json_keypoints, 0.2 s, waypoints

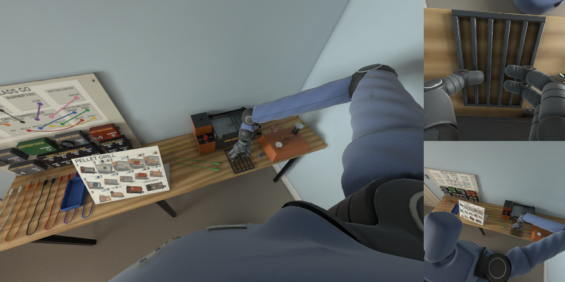R 591 -340 -8, 0 0 -100, -6 100 0, 35, tips 0 -30 159, 15 28 160, -15 28 160. Base. Head -14 52. Camera 131 -27 848, 60 -15 -79, -25 -97 0
{"arm": {"points": [591.4, -339.8, 112.0, 592.8, -367.0, -8.1, 589.7, -312.1, -8.0], "thumb": [0.0, -29.5, 158.6], "index": [15.2, 27.8, 160.0], "middle": [-15.2, 28.3, 160.3]}, "base": [0.0, 0.0, 0.000], "head": [-0.251, 0.901]}

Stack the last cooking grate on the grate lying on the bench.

{"arm": {"points": [595.2, -342.3, 160.9, 596.7, -370.2, 40.9, 593.4, -313.8, 41.0], "thumb": [0.0, -30.5, 158.7], "index": [15.2, 28.7, 160.0], "middle": [-15.2, 28.5, 160.2]}}
